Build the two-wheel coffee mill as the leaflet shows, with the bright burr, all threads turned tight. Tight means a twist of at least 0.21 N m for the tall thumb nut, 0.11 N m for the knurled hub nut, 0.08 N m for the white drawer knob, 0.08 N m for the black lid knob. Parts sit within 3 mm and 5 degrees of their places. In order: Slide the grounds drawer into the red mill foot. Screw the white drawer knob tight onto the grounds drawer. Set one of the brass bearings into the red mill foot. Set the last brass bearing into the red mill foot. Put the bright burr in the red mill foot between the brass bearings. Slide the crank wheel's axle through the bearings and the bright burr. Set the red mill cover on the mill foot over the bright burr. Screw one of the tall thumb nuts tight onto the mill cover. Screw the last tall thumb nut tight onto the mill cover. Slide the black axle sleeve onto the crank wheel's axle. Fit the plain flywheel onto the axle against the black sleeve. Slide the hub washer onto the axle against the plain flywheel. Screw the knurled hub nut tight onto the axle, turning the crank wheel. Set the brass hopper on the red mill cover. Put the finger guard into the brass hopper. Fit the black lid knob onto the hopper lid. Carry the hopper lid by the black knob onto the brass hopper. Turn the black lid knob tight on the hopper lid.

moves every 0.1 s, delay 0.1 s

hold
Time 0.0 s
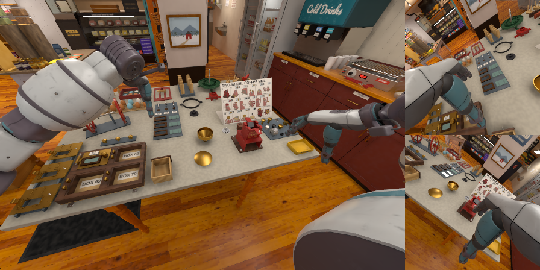C545 R594591329500600500464500593119t521486652i530630654m506630655e654605230 L440583384500600500536500407119t522514652i530370654m506370654e372569282 E478544

hold
Li501500500m501500500
Li503500500m502500500
Lm503500500
Li503500500
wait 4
R500499500 L500498500
R500498500e501502504 L500497500e499503503
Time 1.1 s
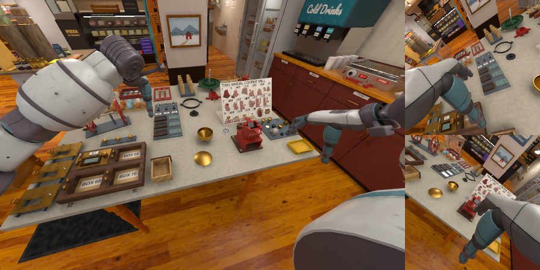C545 R594591329500600500464500593119t521486652i530630654m506630655e654605230 L440583384500600500536500407119t522514652i534371654m509370654e372569282 E478544

Re502505507 Le499507507
Re503508510 Le498513509
Re504509512 Le498513511
Re505509513 Le499514512
R500500500e505509513 L501499500e499514511
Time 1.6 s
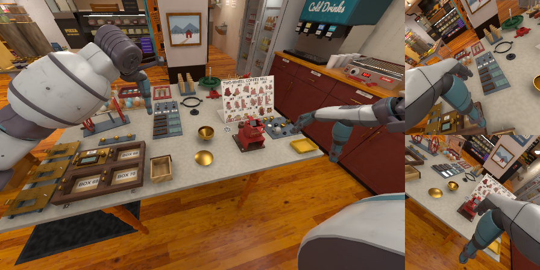C545 R595583325500600500464500593119t521486652i530630654m506630655e657600230 L442576380500600500536500407119t522514652i534371654m509370654e373567282 E478544

R500500500e505508513 L501499500e500512510
Re504507511 L500500500e500510508
R500501500e503505508 L500501500e500508506
Re502502505 Le500505503
hold
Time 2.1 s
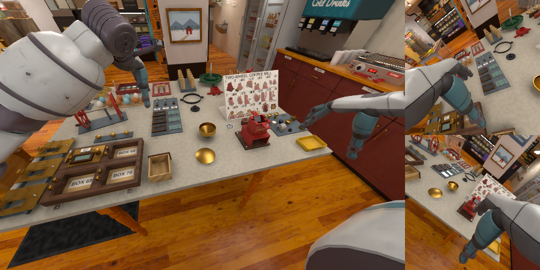C545 R597573321500600500464500593119t521486652i530630654m506630655e660594230 L443566376500600500536500407119t522514652i534371654m509370654e374562281 E478544

hold
hold
hold
hold
L500505498499504499500t500499501i500501501m500502500
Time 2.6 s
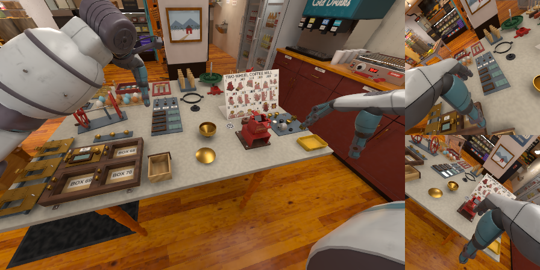C545 R597572320500600500464500593119t521486652i530630654m506630655e661593231 L444565376500600500536500407119t522514652i534371654m509370654e374561282 E478544

L500511494499509498500t500497501i500503501
L500520489498518496500t500494502i500505502m500503501
L500528485498525494500t500499500i499500500m500501500
L500534482497531493500i500497499
L501537481496533492500t500503499
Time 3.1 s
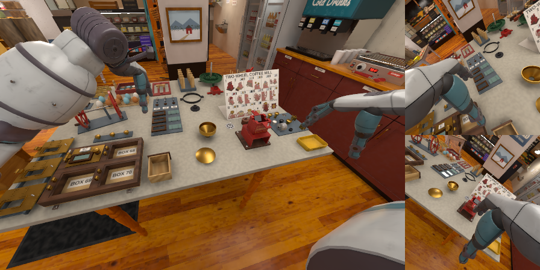C545 R597573320500600500464500593119t521486652i530630654m506630655e661593230 L444572372503600497514497401115t522509653i534375655m509372655e370568275 E478544

L502538480496534491500m500499500e487527471
L502539481496534491500e490525474
L501539481496535491500
L502539481496535491500
L502539481496534491500
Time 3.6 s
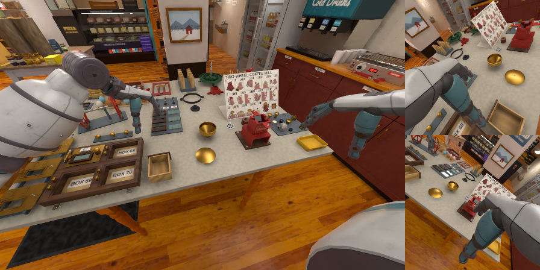C545 R597573320500600500464500593119t521486652i530630654m506630655e661593230 L445593361512598484451492413119t522512652i534372654m509372655e364583261 E478544

L503539481496534492500
L503538481496534492500
L504538481495534492500
L503534483496531493500
L503529486496526494500
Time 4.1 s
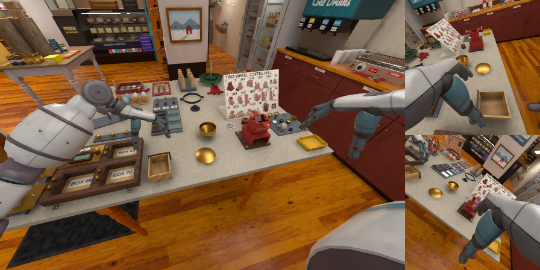C545 R597573320500600500464500593119t521486652i530630654m506630655e661593230 L446611350511595470411496455119t522512652i534372654m509372655e370594261 E478544

L502520490497518496500
R500500500 L502513494498511498500
L501505497
L501502499500502500500
hold
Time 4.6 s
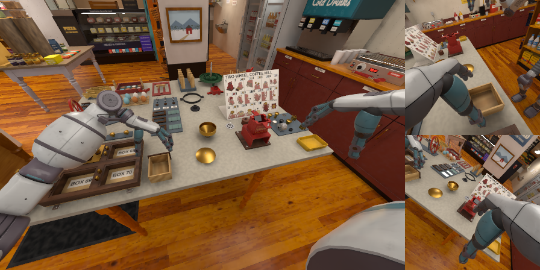C545 R597573320500600500464500593119t521486652i530630654m506630655e661593230 L447619346509593465403500477119t522512652i534372654m509372655e373596263 E478544

hold
hold
L502507500499501500500
L505515500
L506523501
L503524501500501500500e503506498
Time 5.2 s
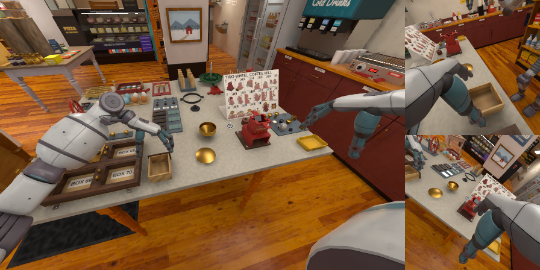C545 R597573321500600500464500593119t521486652i530630654m506630655e661593231 L448623346508593464402500479119t522512652i534372654m509372655e375598264 E478544

L501525500
L500524499
L501522500
L500517500t500495501i500502500m500501500
L500512500t500491501i500506500m500505500
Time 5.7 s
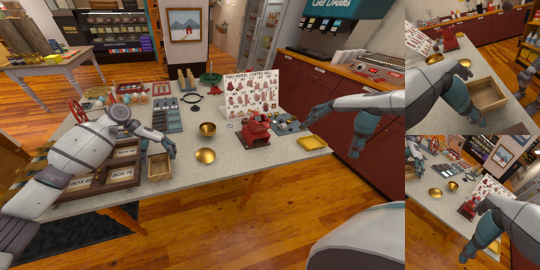C545 R597573321500600500464500593119t521486652i530630654m506630655e661593230 L449634347508593464402500479119t522512652i534372654m509372655e376602262 E478544

L500508500
Lt499494500i500505500m500505500
L500501500500499501500t499495500i500505500m500505500
L500499500500500500500t500495500i500506500m500505500
Lt500495500i500505500m500505500
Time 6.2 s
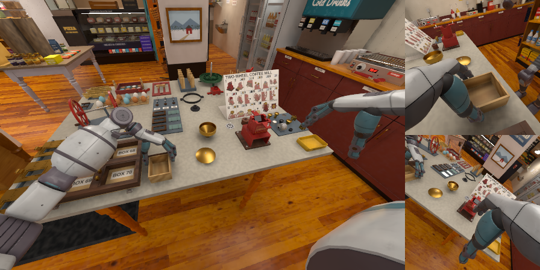C545 R597573321500600500464500593119t521486652i530630654m506630655e661593230 L449637346507593464402500479101t521501653i534381655m509379655e376603262 E478544

L500500500t500495500i500505500m500505500
L500500500500499501500t500501500i500506500m500505500
L500500500500500500500t500501500i500501500m500505500
Lm500505500
Lm500505500
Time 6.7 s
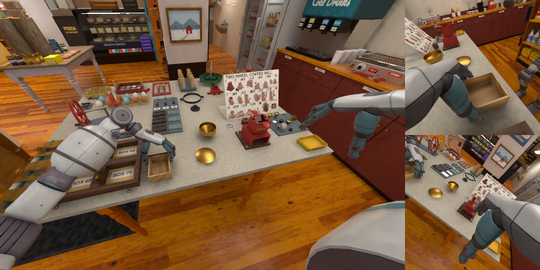C545 R597573321500600500464500593119t521486652i530630654m506630655e661593230 L448637346507593464402500479094t521500653i534386654m509385655e376603262 E478544

Lt500492501i500505501m500502500
Lt500480501i499511501m500507500
Lt501469500i499516501m500512499
Lt501467499i499516500m500515498
Li499517500
hold
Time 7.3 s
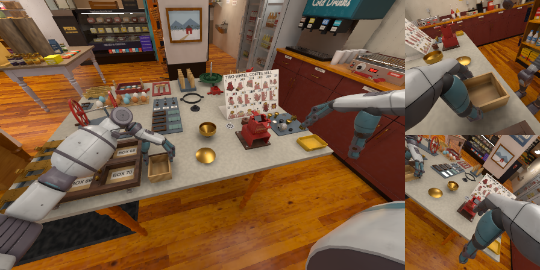C545 R597573321500600500464500593119t521486652i530630654m506630655e661593230 L449637346508593464402500479090t521498653i534387655m509387654e376603262 E478544

L500496500
L500488500
L499478502500496500500
L497470504500489500500
L494468508500480500500
L490470512500471500500e480492481
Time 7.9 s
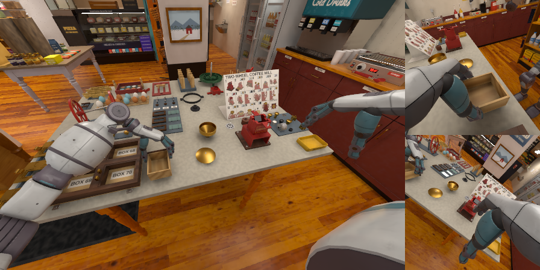C545 R597573321500600500464500593119t521486652i530630654m506630655e661593230 L448628348511593465405500470090t521498653i534388655m509387654e373600260 E478544

L489473515500465500500e478493476
L488475515500462499500e478494474
L489475514500462499500
L489474514500462499500
L490474515501461500500
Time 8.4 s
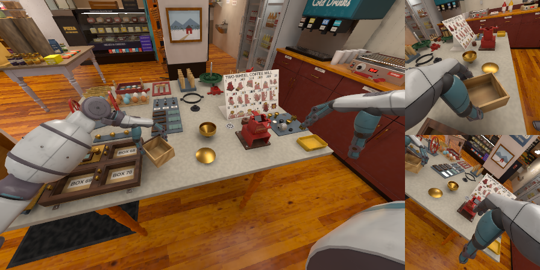C545 R597573321500600500464500593119t521486652i530630654m506630655e661593230 L444616355527593475434499425090t521498653i534388655m509387654e365597251 E478544

L490475515501461500500
L491475514500462500500
L492474514500462500500
L492474515500462500500
L492475515501462500500
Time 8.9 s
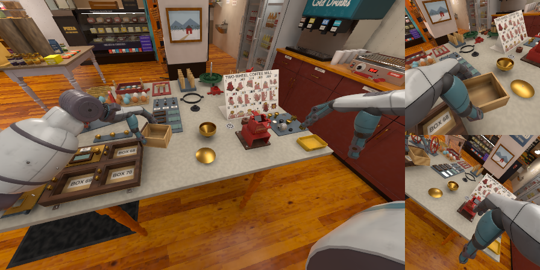C545 R597573321500600500464500593119t521486652i530630654m506630655e661593231 L440603363537593497494499400090t521498653i534388655m509387654e360594247 E478544

L493475515500462500500
L493475515500462501500t503469499i499516500
L494475516500461501500
L494476516499461501500
L495476515499464501500e525486543
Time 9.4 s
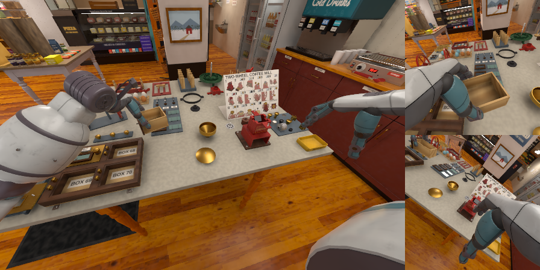C545 R597573321500600500464500593119t521486652i530630654m506630655e661593231 L435589372531592523562499421090t521498653i534388655m509388654e369592262 E478544

L495478513499468502500e524484540
L496483510499474502500e522486533
L498489507499482501500e517491523
L499494505500490501500
L499498502
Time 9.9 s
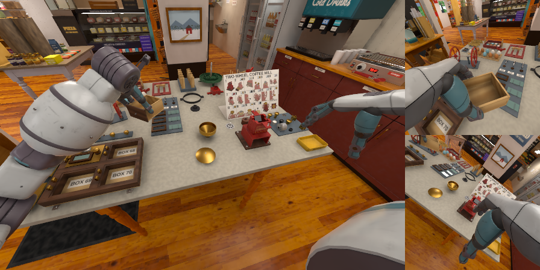C545 R597573321500600500464500593119t521486652i530630654m506630655e661593230 L433581378517593533590499456090t522498653i534388655m509388654e378586275 E478544

L499499500500499501500
hold
hold
hold
B500499501
B499496501
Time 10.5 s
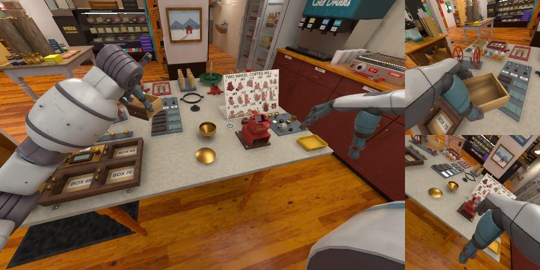C545 R597573321500600500464500593119t521486652i530630654m506630655e661593230 L433581378516593534591500458090t522498653i534388655m509388654e378586276 E478544

B498493502
B496490503
B495487505
B495484506
L501499500 B494481507
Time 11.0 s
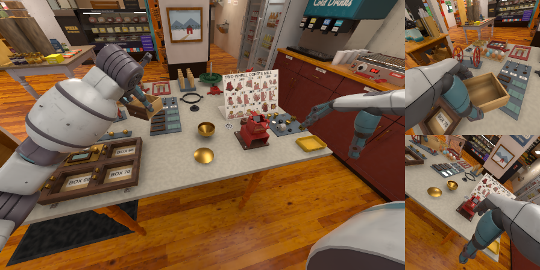C545 R597573321500600500464500593119t521486652i530630654m506630655e661593231 L433580378516593534591500458090t522498653i534388655m509388654e378586276 E478544

B493478508
B492475509
B492473510
B491471510
B490469511
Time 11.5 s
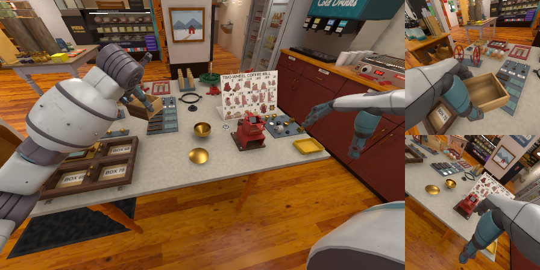C545 R597573321500600500464500593119t521486652i530630654m506630655e659593230 L433580378516593534591500458090t522498653i534388655m509388654e377586276 E478544

B489467512
B489465513
B489463514
B488461514
B487460515
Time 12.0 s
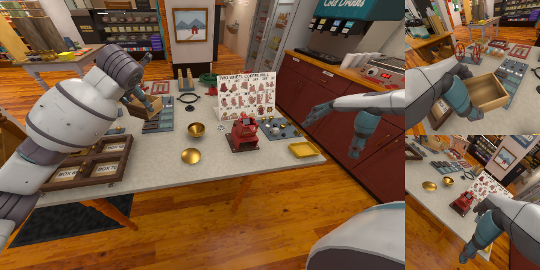C545 R597573321500600500464500593119t521486652i530630654m506630655e661593231 L433580378516593534591500458090t522498653i534388655m509388654e379586276 E478544

B487459515
B487458515
B487457515
B487456515
B487456516
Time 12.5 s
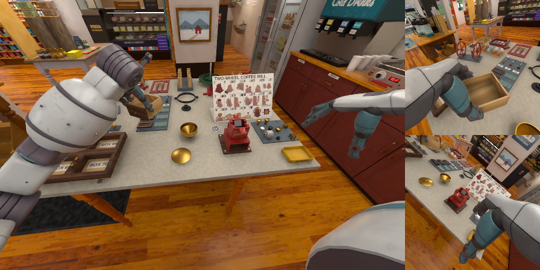C545 R597573321500600500464500593119t521486652i530630654m506630655e661593231 L433580378516593534591500458090t522498653i534388655m509388654e378586276 E478544

B486456516
B486457516
B486457516
B487457515
B487458515
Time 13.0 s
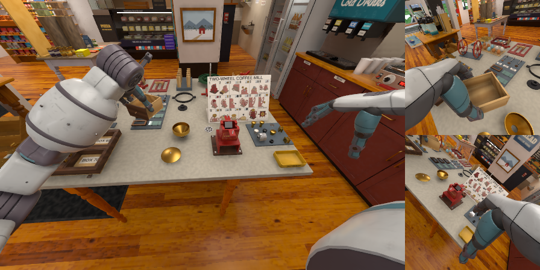C545 R597573321500600500464500593119t521486652i530630654m506630655e661593231 L433580378516593534591500458090t522498653i534388655m509388654e378586276 E478544

B487459514
B488461515
B488462514
B489463513
B489465512
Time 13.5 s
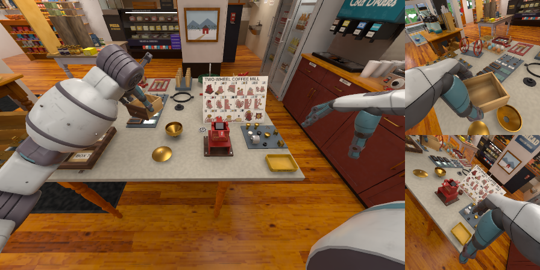C545 R597573321500600500464500593119t521486652i530630654m506630655e659593230 L433580378516593534591500458090t522498653i534388655m509388654e377586276 E478544

B490467512
Lt501469499m500514499 B490470511
B491472510
B492474510
B493476509
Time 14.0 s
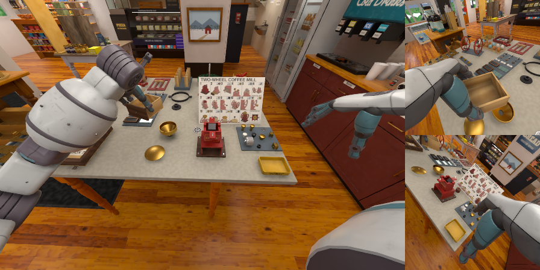C545 R597573321500600500464500593119t521486652i530630654m506630655e661593231 L433580378516593534591500458090t521498653i534388655m509388654e378586276 E478544

B493479508
B494482506
B495485505
B496488504
B497491504
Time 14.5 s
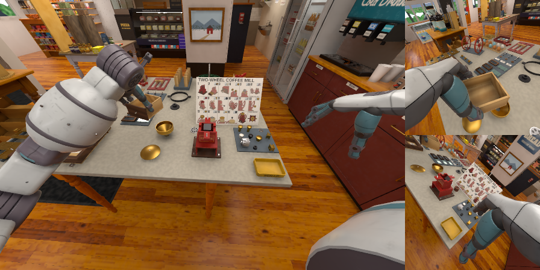C545 R597573321500600500464500593119t521486652i530630654m506630655e660593230 L433580378516593534591500458090t521498653i534388655m509388654e378586276 E478544

B498494503
hold
B499498500
B497496501
B495493503
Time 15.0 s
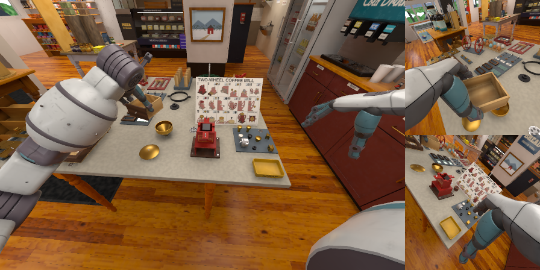C545 R597573320500600500464500593119t521486652i530630654m506630655e661593230 L433581378516593534591500458090t521498653i534388655m509388654e378586276 E478544

B492489505
B490486506
B487482508
B485479509
B483476511
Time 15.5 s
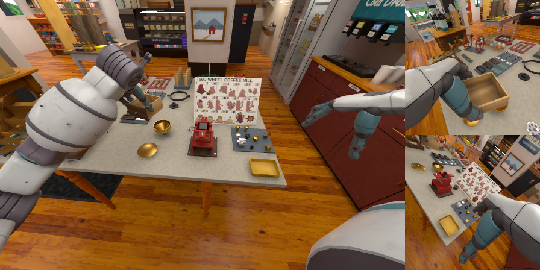C545 R597573320500600500464500593119t521486652i530630654m506630655e660593230 L433581378516593534591500458090t521498653i534388655m509388654e378586276 E478544

B481473512
B479470513
B477468514
B476466515
B475463517
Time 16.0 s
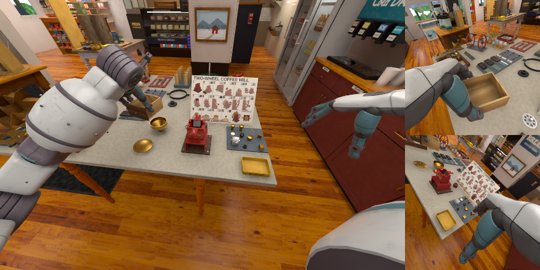C545 R597573320500600500464500593119t521486652i530630654m506630655e661593230 L433581378516593534591500458090t521498653i534388655m509388654e378586276 E478544

B473461517
B472460518
B471459518
B470458519
B470457519
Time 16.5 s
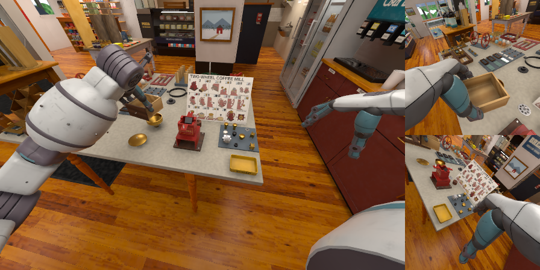C545 R597573321500600500464500593119t521486652i530630654m506630655e661593231 L433580378516593534591500458090t521498653i534388655m509388654e378586276 E478544

B470457519
B470456519
B469456519
B470457519
B470458519
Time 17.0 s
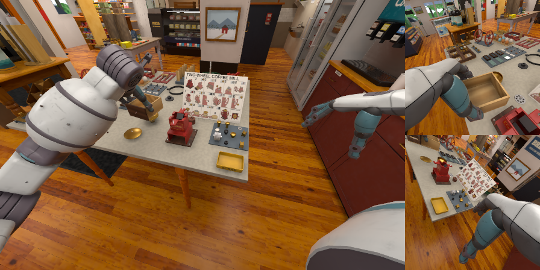C545 R597573320500600500464500593119t521486652i530630654m506630655e658593230 L433581378516593534591500458090t521498653i534388655m509388654e376586277 E478544

B471459518
B472461518
B474462517
B475464516
B476466515
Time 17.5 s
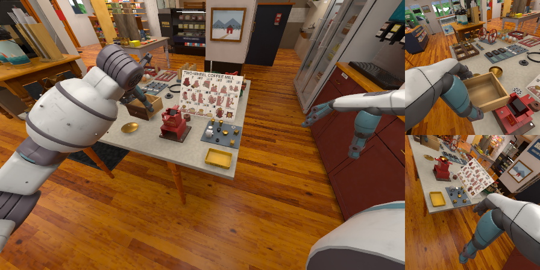C545 R597573321500600500464500593119t521486652i530630654m506630655e661593231 L433580378516593534591500458090t521498653i534388655m509388654e378586276 E478544

B478469514
B480471513
B482474511
B483477510
B486480509
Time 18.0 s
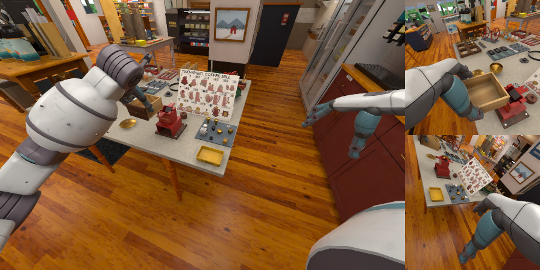C545 R597573321500600500464500593119t521486652i530630654m506630655e659593230 L433580378516593534591500458090t521498653i534388655m509388654e377586277 E478544

B488484507
B491487506
B493491504
B496494503
hold
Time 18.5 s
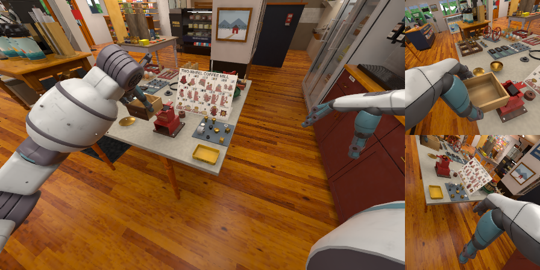C545 R597573321500600500464500593119t521486652i530630654m506630655e660593230 L433580378516593534591500458090t521498653i534388655m509388654e378586276 E478544

hold
Lt503469499m499514500
hold
hold
hold
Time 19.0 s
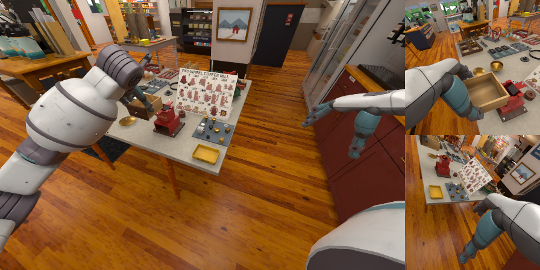C545 R597573320500600500464500593119t521486652i530630654m506630655e661593230 L433581378516593534591500458090t522498653i533388655m508388655e379586276 E478544

L492502488
L484509478
L484529479
L492549489e492525474
L498564497e497528476
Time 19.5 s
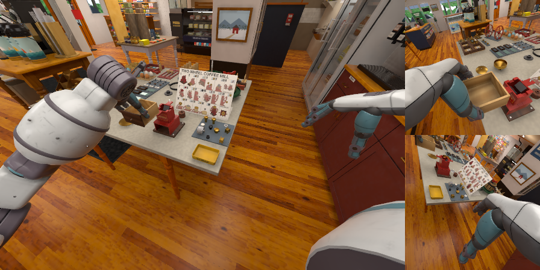C545 R597573321500600500464500593119t521486652i530630654m506630655e661593231 L428588372516593534591500458090t522498653i533388655m508388655e374590269 E478544

L500565501500499500500e500528477
L501566500e502528478
L501564500t501469499e504526479
L501562501e505524482
L502554505e507520488
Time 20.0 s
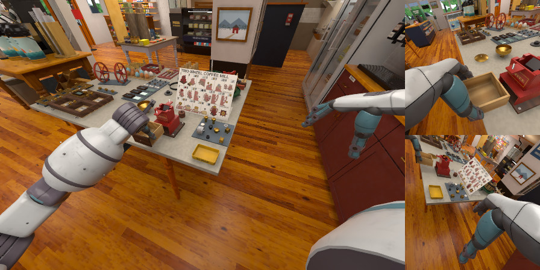C545 R597573321500600500464500593119t521486652i530630654m506630655e661593231 L428620372516593534591500458090t522498653i533388655m508388655e374604258 E478544

L506535513e510512501
L508515519
L506501516
hold
hold
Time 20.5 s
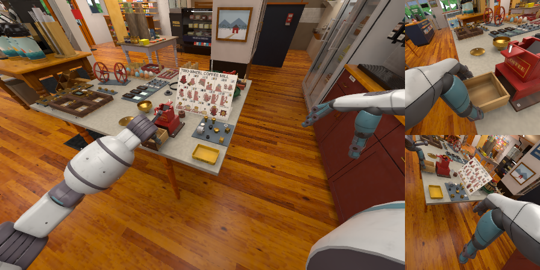C545 R597573320500600500464500593119t521486652i530630654m506630655e661593230 L430633378516593534591500459090t522498653i533388655m508388655e378609258 E478544

hold
hold
L501500501501498500500
L502500502503496499500t500469499
L502501503504495499500
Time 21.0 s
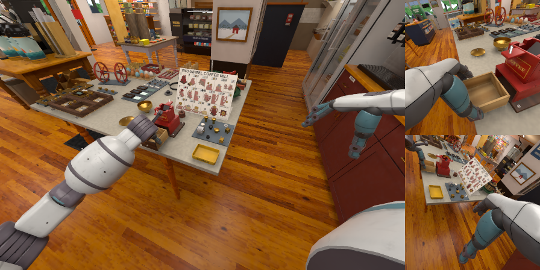C545 R597573320500600500464500593119t521486652i530630654m506630655e661593230 L431632378515592536592500461090t522498653i533388655m508388655e379610258 E478544

L502501504505495499500
L501501504504495500500
L502501504
L502500505
L502499505
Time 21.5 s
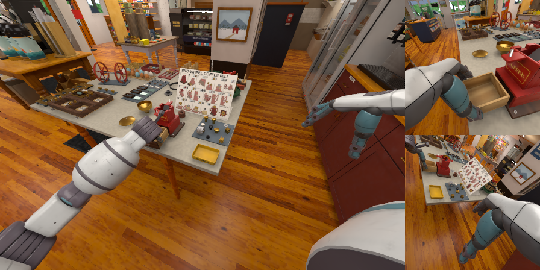C545 R597573320500600500464500593119t521486652i530630654m506630655e661593230 L432633381513590541594501467090t520498653i533388655m508388655e382611259 E478544

L502500504
L503501501
L503503500
L503503499
L502502500500501500500
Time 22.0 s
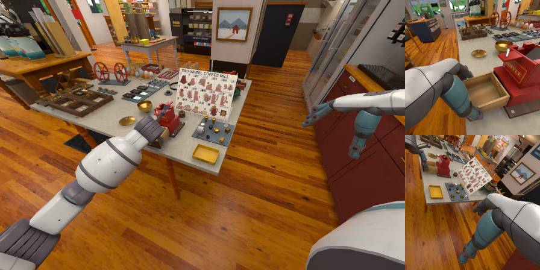C545 R597573320500600500464500593119t521486652i530630654m506630655e661593231 L433634382513590541594501467090t521498653i533388655m508387655e383612260 E478544

L502500502499502500500
L501498505498502500500
L501497506498502500500
L501498506498503501500
L501498506498503501500e499492506
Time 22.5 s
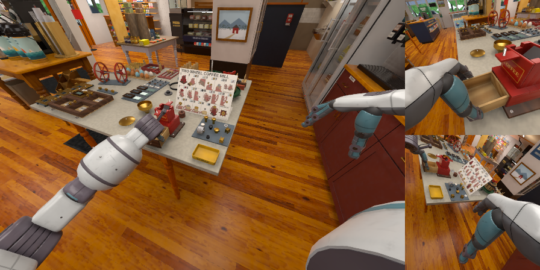C545 R597573320500600500464500593119t521486652i530630654m506630655e661593230 L433633384514591538593501464090t521498653i533387655m508387655e384611262 E478544

L501497506498503500500
L501496506498502500500
L500498505498502501500
L500497506499503501500
L500497506499502500500
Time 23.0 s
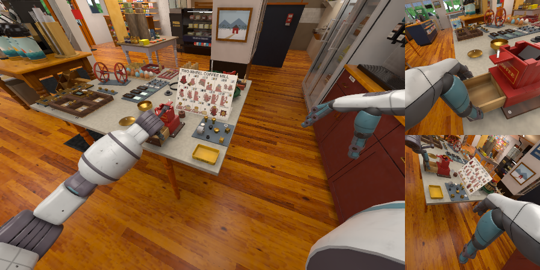C545 R597573321500600500464500593119t521486652i530630654m506630655e661593230 L433633387514593535592501461090t521498653i533387655m508387655e384608265 E478544

L501498506
L502499505
L502500505
L502499505
L502499505
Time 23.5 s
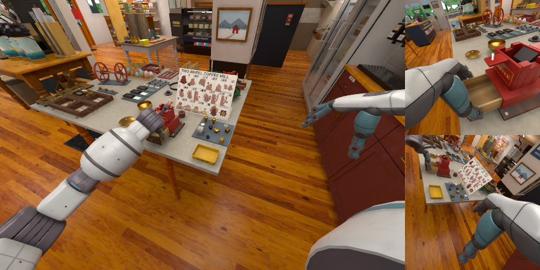C545 R597573321500600500464500593119t521486652i530630654m506630655e661593230 L434632389514593534592501460090t521498653i533388655m508387655e386607267 E478544

L502500505
L503500506
L503500506
L502499505
L502499505
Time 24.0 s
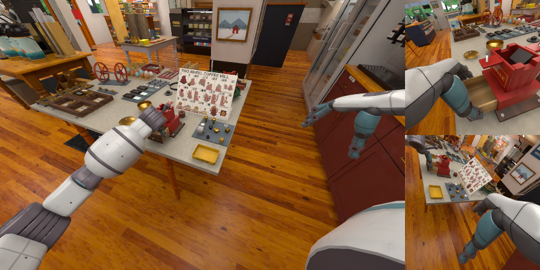C545 R597573321500600500464500593119t521486652i530630654m506630655e661593230 L435632392514593534592501460090t521498653i533388655m508387655e388607269 E478544

L502499505
L502499505
L502500505
L503499506
L503499506
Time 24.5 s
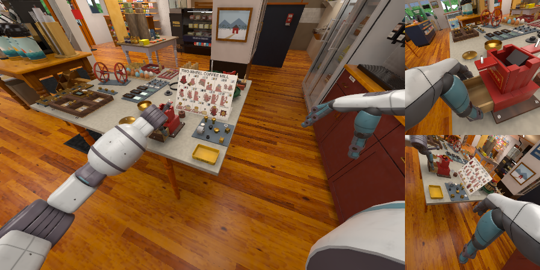C545 R597573321500600500464500593119t521486652i530630654m506630655e661593230 L436632395514593534592501460090t521498653i533388655m508387655e390607271 E478544

L502499505
L502500505
L502500505e501496505
L502499506
L502499504
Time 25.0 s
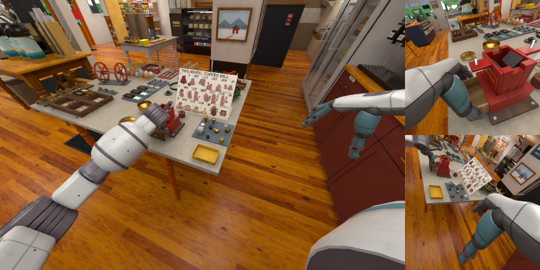C545 R597573320500600500464500593119t521486652i530630654m506630655e661593230 L437632398514593534592501460090t521498653i533388655m508387655e391605273 E478544

L501500502
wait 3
Lt501485500i500508500m500507499
Lt499500500i500501500m500501500
Lt500501500i500499500m500499500
L500500500500501500500i500499500
Lt500499500i500499500m500499500
